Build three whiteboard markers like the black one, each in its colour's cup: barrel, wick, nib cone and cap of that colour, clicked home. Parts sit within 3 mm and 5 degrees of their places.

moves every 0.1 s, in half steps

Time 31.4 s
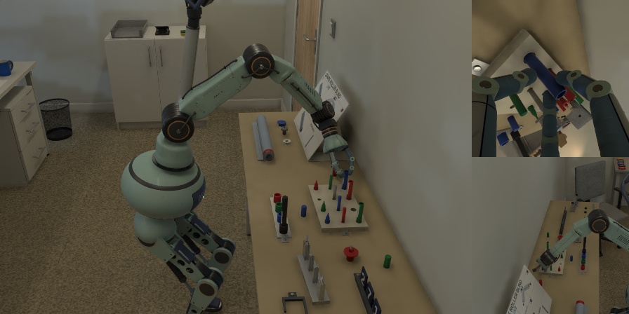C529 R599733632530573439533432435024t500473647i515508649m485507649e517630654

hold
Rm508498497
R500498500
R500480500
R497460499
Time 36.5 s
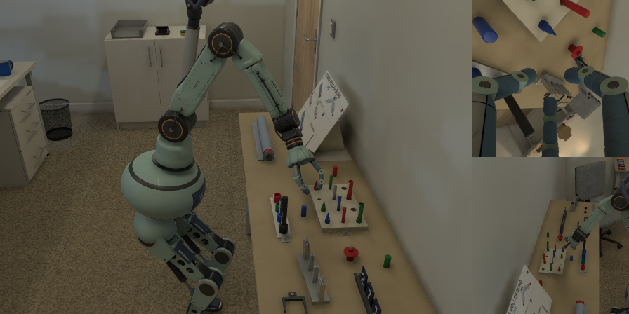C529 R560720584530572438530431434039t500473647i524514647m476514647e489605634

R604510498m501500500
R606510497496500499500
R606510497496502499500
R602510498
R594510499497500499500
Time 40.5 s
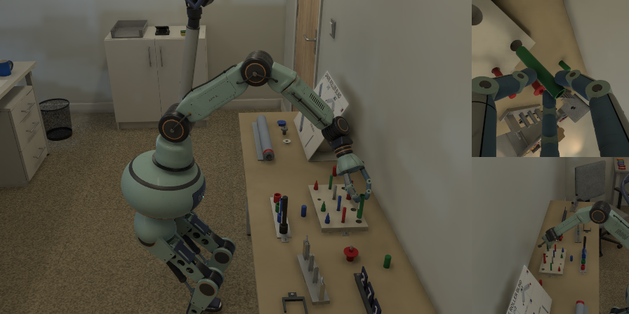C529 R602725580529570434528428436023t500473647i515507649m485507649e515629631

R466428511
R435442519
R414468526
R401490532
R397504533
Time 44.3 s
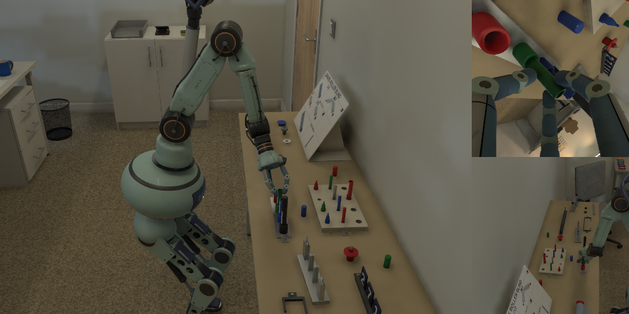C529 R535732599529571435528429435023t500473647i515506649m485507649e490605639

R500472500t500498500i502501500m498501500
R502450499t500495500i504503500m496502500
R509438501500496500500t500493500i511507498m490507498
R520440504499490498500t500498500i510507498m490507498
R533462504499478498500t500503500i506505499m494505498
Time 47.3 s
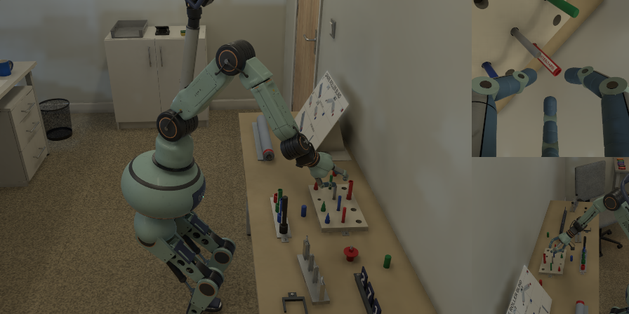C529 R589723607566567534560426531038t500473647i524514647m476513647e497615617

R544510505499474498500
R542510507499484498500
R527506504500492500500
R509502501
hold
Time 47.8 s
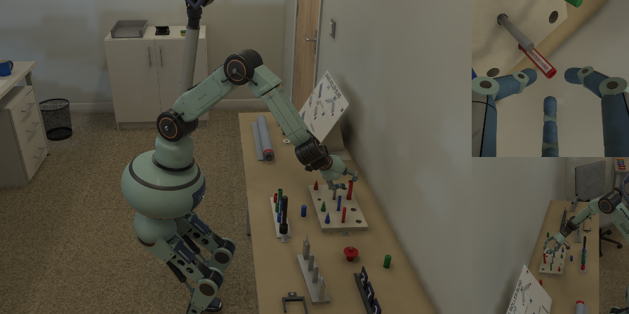C529 R596725608561567541556426537038t500473647i524514647m476513647e504622614

R500500500499500498500
R500500500
hold
hold
R509518508
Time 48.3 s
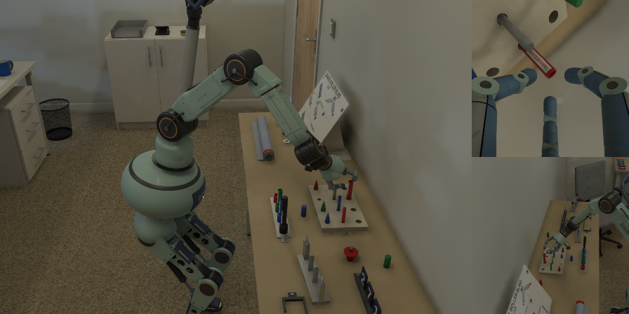C529 R596725609562567541555426537038t500473647i524514647m476513647e503621614

R518536515
R517542513
R511536507
R503520503
hold
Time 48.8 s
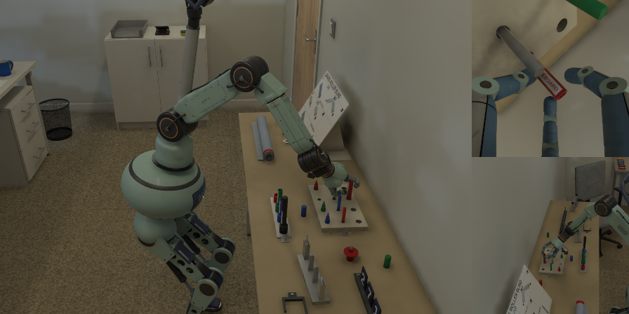C529 R599734611562567541556426537038t500473647i524514647m476513647e508627614

hold
hold
Ri496497501m504498501
hold
Rm504498501
Ri496498501m504498501
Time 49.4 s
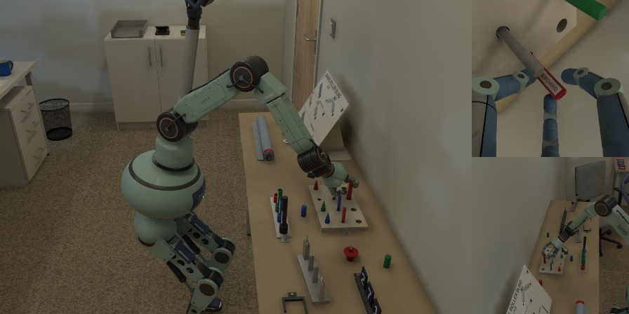C529 R599733611562567541556426537033t500473647i520512648m480512648e508627614

Ri496498501m504498501
Ri496498500m505497500
Ri494497499m506497499
Ri494496499m507496499
Ri494497499m507496498
Ri494497499m507496498
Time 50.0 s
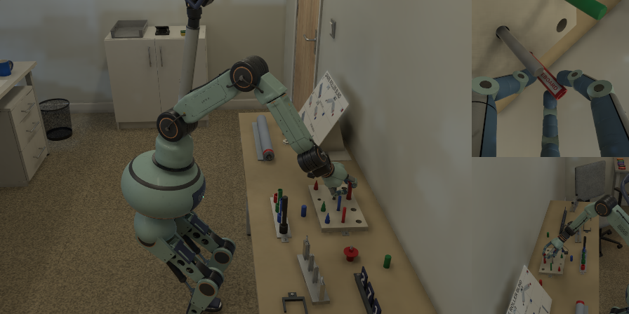C529 R599733611562567541555426537025t500473647i516508649m485508649e508627614

Ri492497498m508496497
Rm507497497
R500498500
R500482500
R500462500m507499497
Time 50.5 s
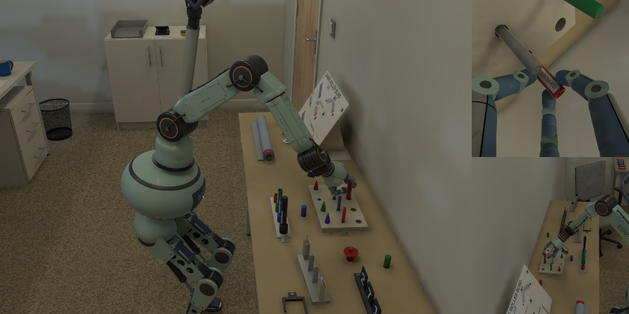C529 R599732611562567541555426537023t500473647i515507649m485506649e508626614

R500440500
R496424499
R479420499
R456426500
R427454501
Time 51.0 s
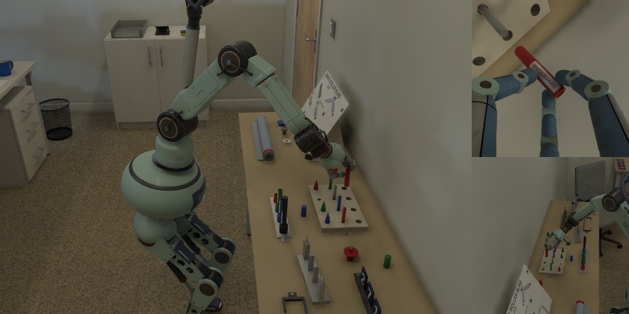C529 R594713611562567541556426537023t500473647i515507650m486506648e497614619

R406486501
R399508499
R399520501
R398524502
R397522500
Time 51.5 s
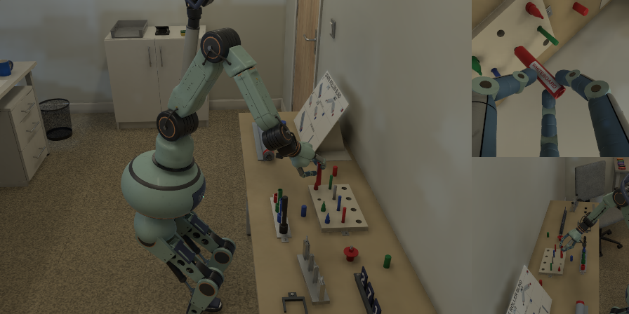C529 R567714611563567541555425537023t500473647i515507650m486506648e484605621

R397522500
R397524500
R403524500
R410522500
R427520501
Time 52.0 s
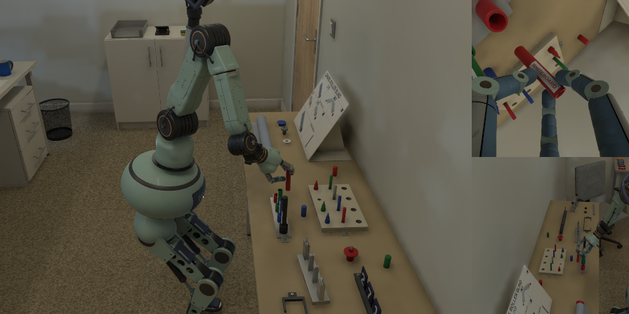C529 R540719611563566541555425537023t500473647i515507650m486506648e476602620

R446518501
R471512501
hold
R500502500
hold
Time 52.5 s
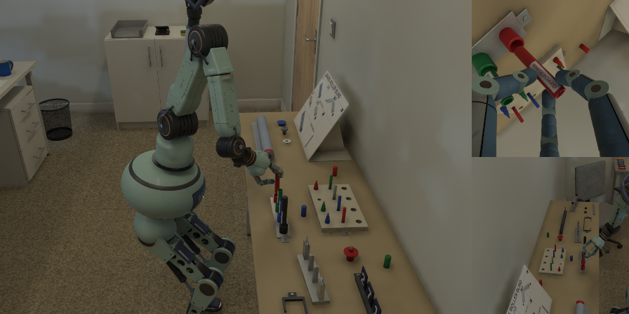C529 R532721611562566541555425537023t500473647i515507650m486506648e475602619

hold
hold
R503506501499500503500
R506512504499500504500
R506516504
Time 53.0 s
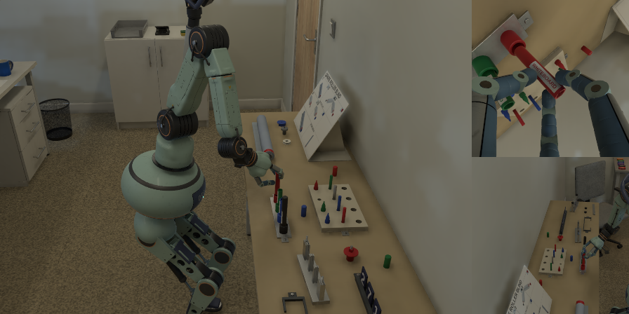C529 R533723612561568541557427537023t500473647i515507650m486506648e476602619

R503518501
R499522498
R499528498
R500528500
R500526500
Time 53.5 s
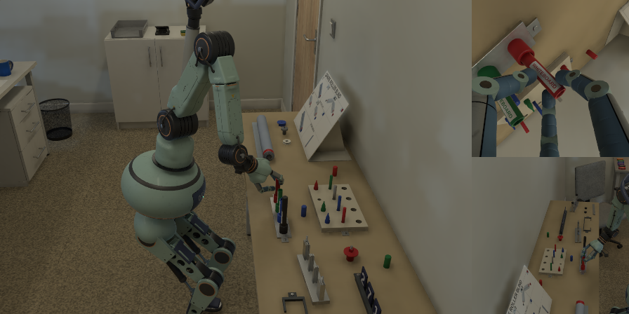C529 R533730612561568541557426537023t500473647i515507650m486506648e480606614

R500518500
R500512500
hold
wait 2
R500500500i495498498m505499498
R500498500i498499499m502500499
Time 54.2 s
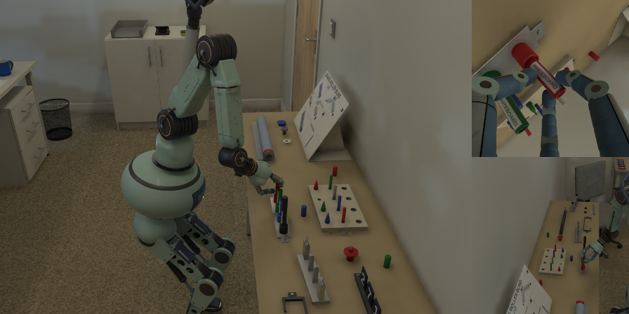C529 R533732612561568541557427537023t500473647i515507650m486506648e482607612

Rt500499500i501501500m499501500
R500494500t500496500i503502500m497502500
R500474500t500494500i504503500m496503500
R502450499t500497500i510507498m490507499
R508438499495500497500t500502500i507505498m493506499
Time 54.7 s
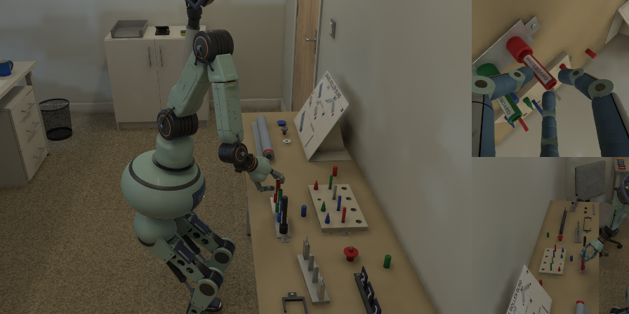C529 R533726611561568541557427537033t500468647i519510649m481509648e478604616

R516438497488500495500t500506500i504503498m496504499
R527464493478502497500i500501499
R537490490470506497500i499500499m501500499
R539502492466508498500i499500499
R537502492466508500500
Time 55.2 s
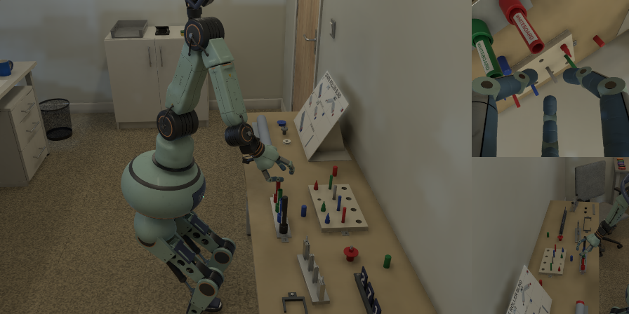C529 R541719609564573523556435551035t500474647i523513647m478512647e471598628

R539504492466510505500
R541504489467510509500
R545506490468510510500
R547506489469510514500
R549508488473512519500
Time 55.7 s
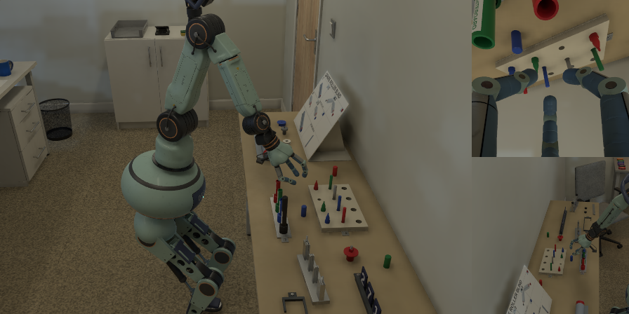C529 R553721605558581494566458563035t500474647i522513646m478512646e473598633

R550506486477514520500
R549504484482516523500
R550506486487518525500
R548506487494520527500
R550506486500522527500
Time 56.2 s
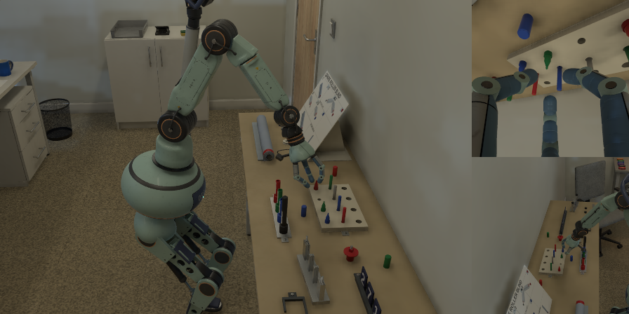C529 R565723601535590473581485556035t500474647i522513646m478512646e486603633

R549508484507522527500
R548508485510520526500
R543508484516518524500
R543508484522518522500
R543508484526516517500
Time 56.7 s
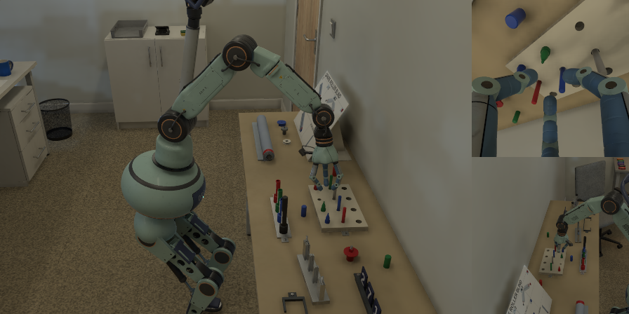C529 R578725597507598481592500539035t500474647i522513646m478512646e503616628

R543508482530514514500
R543512482524508509500
R543514484516504503500
R530510490508502499500
hold
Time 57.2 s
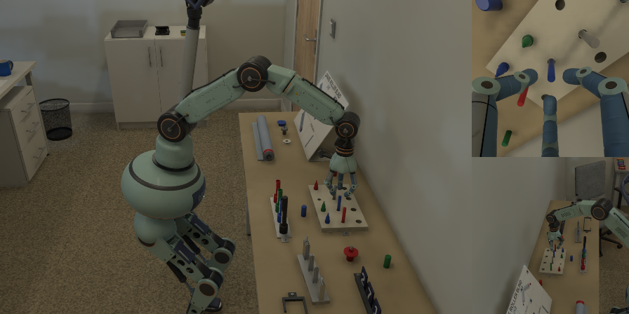C529 R588728594499600500595501532035t500474647i522513646m478512646e514630621

hold
R500498500499500498500
hold
hold
hold
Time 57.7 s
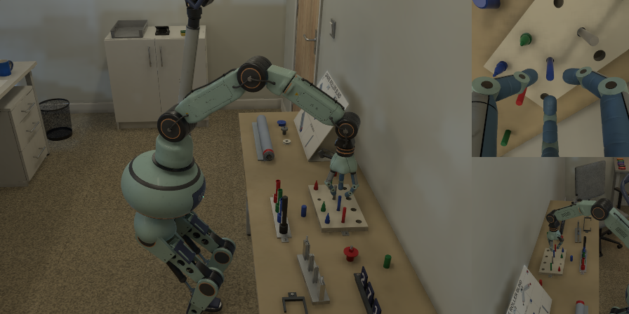C529 R588728594500600500595500532035t500474647i522513646m478512646e513630621

R498514501t500505500i496498500m504498500
R496526501
R498528501t500505500i496498500m504498500
R500522500t500505500i496498500m504498500
R500514500t500505500i496498500m504498500
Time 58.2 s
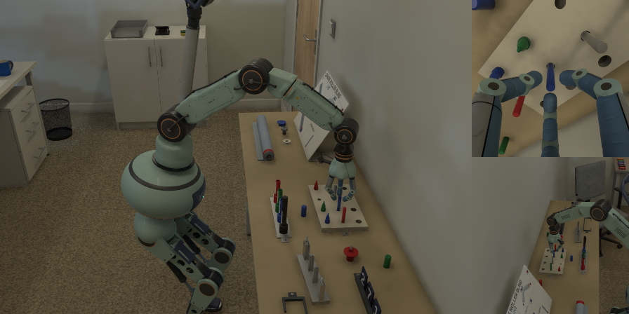C529 R588734594500600500595500532023t500481647i518510647m483510646e515631620

Rt500505500i496498500m504498500
Rt500505500i496497500m504498500
Rt500505500i496497500m504498500
Rt500505500i496497500m504498500
Rt500505500i495498500m504498500
